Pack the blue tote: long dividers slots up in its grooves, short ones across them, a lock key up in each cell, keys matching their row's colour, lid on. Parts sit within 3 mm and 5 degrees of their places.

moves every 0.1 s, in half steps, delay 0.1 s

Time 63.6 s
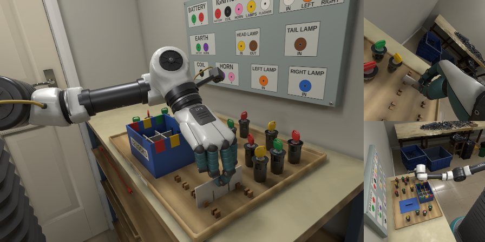C521 R510561340503600495553494415000t515538624i524553626m506553626r490541566l479539559e414519353

R498492501t502519492i498493496m499491495r500500497
R498482499t502520492i498491496m499490495l501500497
R495468503r500500497
R488436513r500500497l501500497
R474404532m500490495
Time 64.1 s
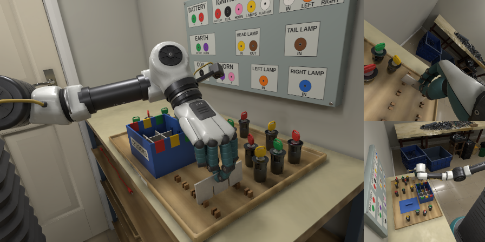C521 R509556341503600495553494415000t515540624i524553625m506553625r491541562l480539556e414518352

R452386561499500502500r499500497l500500498
R432394587496500505500r499500497l500500498
R417420610
R411450616496500507500r500501497l500501498
R415480609
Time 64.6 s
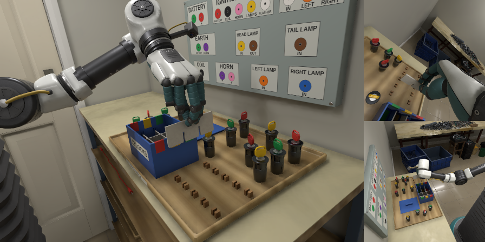C521 R494535361501600494553494416000t515540624i524553625m507552625r490540558l479540553e410521364

R429496592496500505500
R451510563499500504500r500501499l500501499
R471514538499500504500
R486512513
R493504504r500501499l500501499
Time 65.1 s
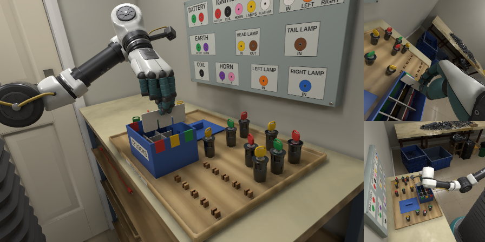C521 R484537375498600492554494416000t515540624i524553625m507552625r490542556l478541551e404524374

hold
hold
hold
R498498501
R498504499500498500500
R498506499
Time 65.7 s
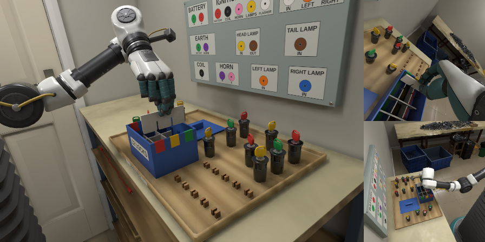C521 R484537375498600492554495416000t515540624i524553625m507552625r490542556l478542550e403524374

R499508498499498502500
R498504499
R499504502
R501504504
R499504504501500498500
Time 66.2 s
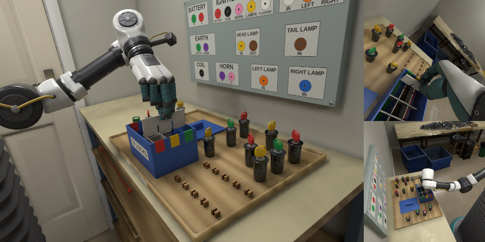C521 R484540375497600492555495416000t515540624i524553625m507552625r490542556l478542550e403525373

R496504501503500497500
R494506498504500493500
R493508496505500491500
R492508498504500493500
R494510498
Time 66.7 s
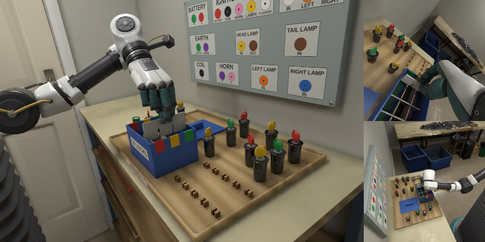C521 R484542374501600495554495416000t515540624i524553625m507552625r490542556l478542550e401528372

R496510499501500498500
R496510499
R498508501
R498508501
R498506501
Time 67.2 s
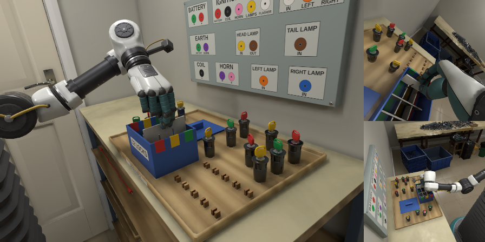C521 R484545374502600495554495416000t515540624i524553625m507552625r490542556l478542550e400529371

hold
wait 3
R498494501499500502500
R497496503499500504500
R497500503
R498506501
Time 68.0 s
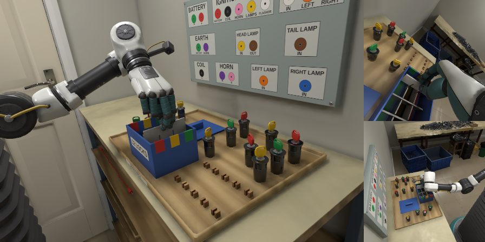C521 R483546375500600495554495416000t515540624i524553625m507552625r490542556l478542550e400529372

R498508499
R498510499499500498500
R498510501497500497500
R495510503493500496500
R495508503491500493500
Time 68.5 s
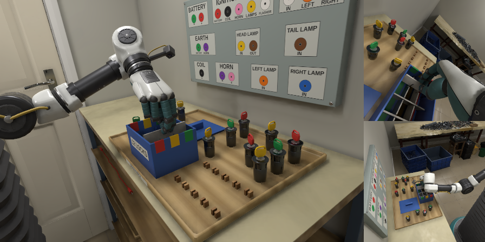C521 R484549375501600493554494416000t515540624i524553625m507552625r490542556l478542550e399530372

R495508503490500493500
R495510503488500492500
R497510503488500492500
R495510503488500492500
R495508503490500491500
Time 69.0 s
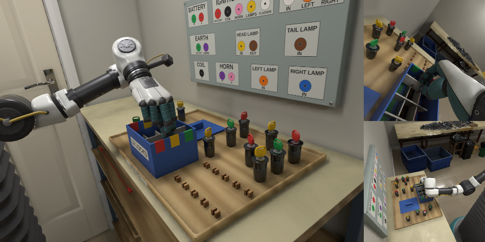C521 R483552375507598484554483417000t515540624i524553625m507552625r490542556l478542550e395531373

R495510503490500493500i497492497m498489494r499501500
R497510503488500492500
R498510501488500492500
R495510503488500490500
R496510501488500490500
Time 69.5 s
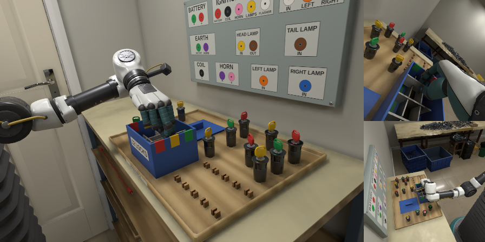C521 R483555375513596475552472420000t515540624i523553625m507553625r490543556l478542550e392533374

R495510503490500493500
R498510501493500496500
R498510501497500497500
R498510499
R498510499
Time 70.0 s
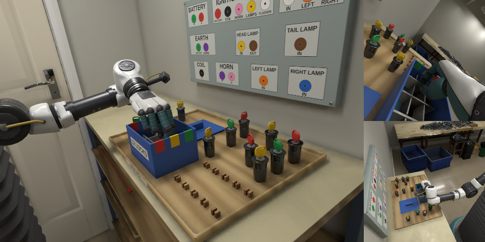C521 R483558375517594469551465421000t515540623i523553625m507553625r489543556l478542550e391534375

R498508499
R498508499t501510496i499495498m499493496
Rt500501500i500499500m500499500
Rt500498500i500502500m500502500
Rt500497500i500503500m500503500
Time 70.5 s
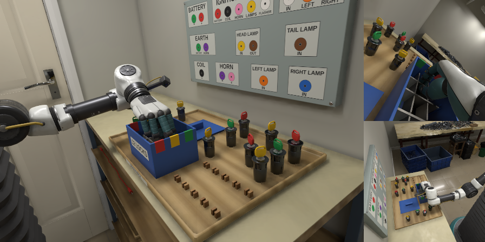C521 R483560375517594469551465421000t515539624i523554626m508554626r489543556l478542550e391534374

hold
hold
Ri500501500
Ri500501500m500503500r500499502l500499501
Ri500501500m499503500r500498506l501498505
Rt500499501m499502500r500499504l500498504
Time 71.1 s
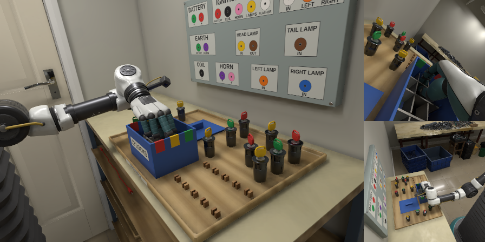C521 R483560375517594469551465421006t515537623i523557625m508558625r490542558l478541552e391534374

Ri501501500r501497504l501498506
Rr501498504
Rl501500504
Rr500500502l501500502
R496486501r500500502l500500502
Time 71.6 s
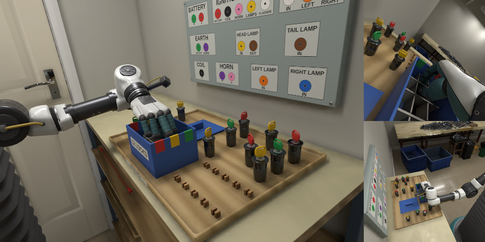C521 R483560375517594469551465421008t515536624i524558625m507559626r491539564l479539559e391534374

R496476501
R498452501r500501501
R498434501r499501501
R498420501
R498422499
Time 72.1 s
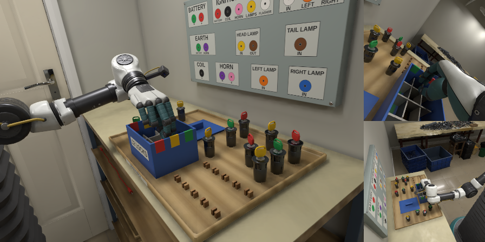C521 R483549375517594469551465421008t515536625i524558625m507559625r490540566l478539560e392533376

R498436499
R498456499
R496478501
R498488501
hold
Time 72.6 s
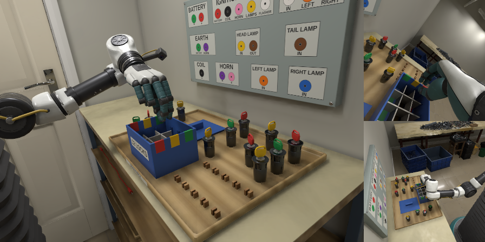C521 R483540375517594469551465421008t515536624i524558625m507559625r490540566l478539560e394531377

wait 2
Rt500499500i500502501
Rt500490502i500513503m499495496
Rt500474503i498529503m498484477
Rt500460500i495539499m499484460
Rt501462497i492535496m500490459
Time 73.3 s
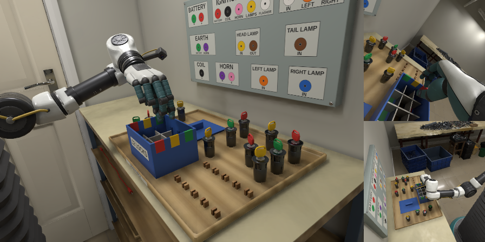C521 R483540375517594469551465421036t514513628i522585629m505543603r490540566l478539560e394531377

Rt501475495i494521495m501500471
Ri495509497
Ri498502499
hold
hold
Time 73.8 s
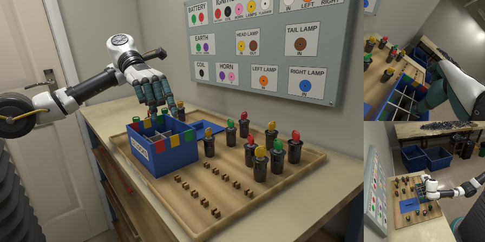C521 R483540375517594469551465421071t515488623i515605624m506543574r490540566l478539560e394531377

R504496501500498500500t500517502i500490502
R512496501504496501500t500518502i500483502
R527494501507492504500t500517501i500484501
R539496503510486507500t500512500i500489500
R549498503514482508500t500512500i500490500
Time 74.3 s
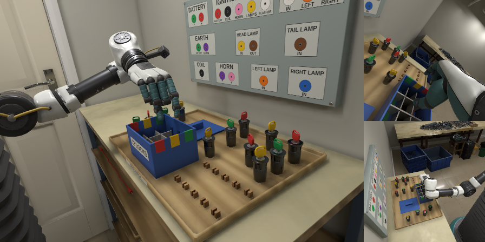C521 R488540376516595474556469423043t515507624i515587626m506543574r490540566l478539560e397529376

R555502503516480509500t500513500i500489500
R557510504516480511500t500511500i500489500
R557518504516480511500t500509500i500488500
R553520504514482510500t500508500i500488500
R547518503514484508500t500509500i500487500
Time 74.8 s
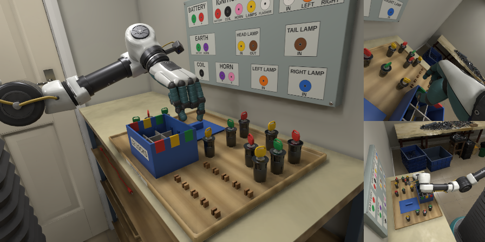C521 R502544377510599488569484430019t515523625i515571626m506543574r490540566l478539560e406522373

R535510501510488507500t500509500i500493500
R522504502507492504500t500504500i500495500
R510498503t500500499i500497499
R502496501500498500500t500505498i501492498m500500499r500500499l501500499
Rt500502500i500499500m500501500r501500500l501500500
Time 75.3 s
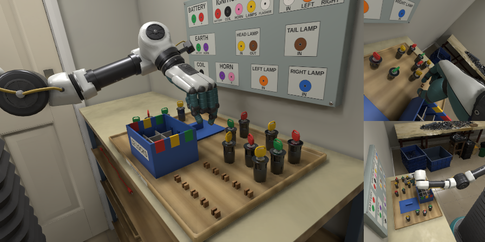C521 R508546377507600494574490434006t515530624i516560625m506543574r490540566l478539560e410517372

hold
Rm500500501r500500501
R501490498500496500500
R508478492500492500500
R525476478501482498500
